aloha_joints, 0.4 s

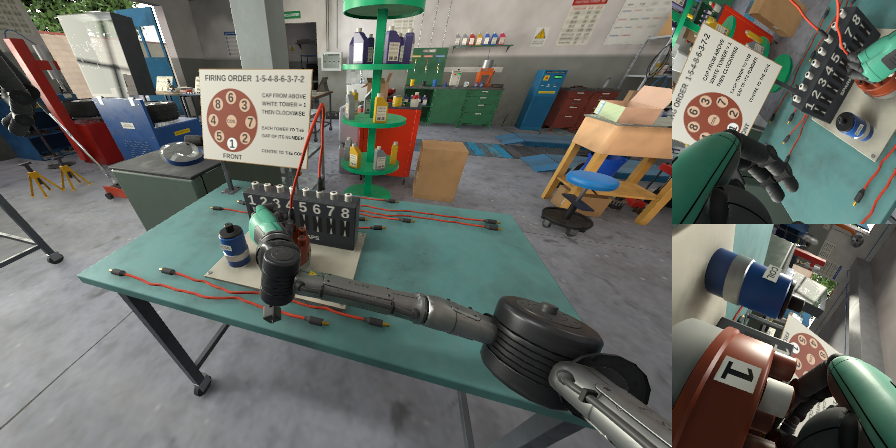R joints 75 9 -77 96 -13 -67 0, 620 113 939, 90 -33 -27, 37 92 11, 0, tips 15 42 123, 23 53 125, 6 56 125, -10 41 62, -21 40 56. L joints 110 74 -45 100 90 -104 -12, 459 387 1181, 13 26 -96, -85 53 3, 24, tips 15 -27 124, 24 -66 125, 6 -66 125, -10 -40 66, -22 -39 59. Torso joints 172. Base. Head 0 22. Camera 190 0 1233, 82 0 -57, 0 -100 0
[1.924, 1.287, -0.788, 1.748, 1.577, -1.813, -0.211, 0.25, 0.015, -0.027, 0.124, 0.024, -0.066, 0.125, 0.006, -0.066, 0.125, -0.010, -0.040, 0.066, -0.022, -0.039, 0.059, 1.308, 0.164, -1.351, 1.680, -0.223, -1.162, 0.005, 0.00, 0.015, 0.042, 0.123, 0.023, 0.053, 0.125, 0.006, 0.056, 0.125, -0.010, 0.041, 0.062, -0.021, 0.040, 0.056, 0.172, 0.000, 0.000, 0.000, 0.001, 0.385]

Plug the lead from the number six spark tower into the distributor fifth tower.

[1.923, 1.287, -0.788, 1.748, 1.577, -1.813, -0.211, 0.25, 0.015, -0.027, 0.124, 0.024, -0.066, 0.125, 0.006, -0.066, 0.125, -0.010, -0.040, 0.066, -0.021, -0.039, 0.059, 1.308, 0.165, -1.351, 1.679, -0.223, -1.161, 0.006, 0.22, 0.015, 0.029, 0.124, 0.023, 0.065, 0.125, 0.006, 0.064, 0.125, -0.010, 0.040, 0.065, -0.021, 0.040, 0.059, 0.172, 0.000, 0.000, 0.000, 0.001, 0.385]
